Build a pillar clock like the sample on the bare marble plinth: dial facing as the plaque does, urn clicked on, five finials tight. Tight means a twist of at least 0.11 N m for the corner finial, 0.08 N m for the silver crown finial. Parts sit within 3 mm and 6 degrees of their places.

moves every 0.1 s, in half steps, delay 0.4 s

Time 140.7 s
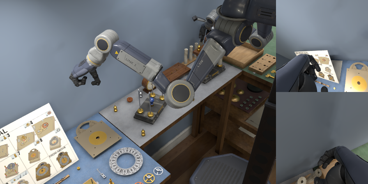C539 R589731668483599503515499599028t515525625i524569625m506569625r490540566l479539559e647687581 L437666474500600500599500487025t516481607i516426608m506457574r490460566l479461560e523651434

R503500503
hold
hold
Re510494512
Re525488526
Re534482537
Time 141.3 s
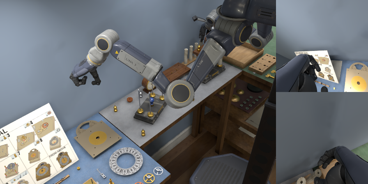C539 R589732668483599503515499599028t515525625i524569625m506569625r490540566l479539559e647687582 L437666474500600500599500487025t516481607i516426608m506457574r490460566l479461560e523651435

Re537476542
R503498500499500501500e537470548
Re536464552
R501500499e534460555
Re529454557
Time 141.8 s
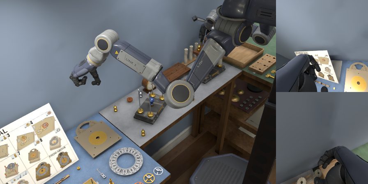C539 R589732668483599503515499599028t515525625i524569625m506569625r490540566l479539559e652684586 L437666474500600501599500487025t516481607i516426608m506457574r490460566l479461560e523651434

Re525450558
Re520446559
Re512442558
R501498499e507440558
Re501446550
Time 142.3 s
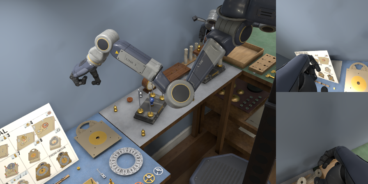C539 R589732668483598503515499599028t515525625i524569625m506569625r490540566l479539559e662674600 L437666474500600501599500487025t516481607i516426608m506457574r490460566l479461560e523651434

hold
hold
hold
hold
R503508500
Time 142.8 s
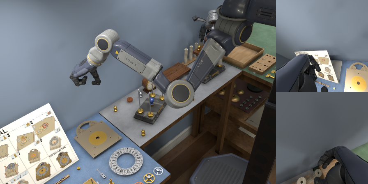C539 R589732668483598503515499599028t515525625i524569625m506569625r490540566l479539559e666659614 L437666474500600500599500487025t516481607i516426608m506457574r490460566l479461560e523651435

R503516500499502499500
R503522500
R501524501500500500500e490504502
R501522499
R503514500
R501506499
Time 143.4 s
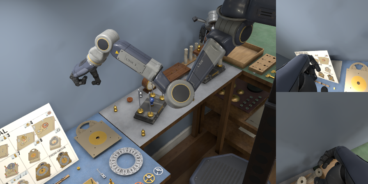C539 R589733668483599502516500599028t515525625i524569625m506569625r490540566l479539559e665659615 L437666474500600500599500487025t516481607i516426608m506457574r490460566l479461560e523651434

hold
hold
R503500500t500506500i500496500m500496500
Ri500495500m500495500
Rt500506500i500495500m500495500
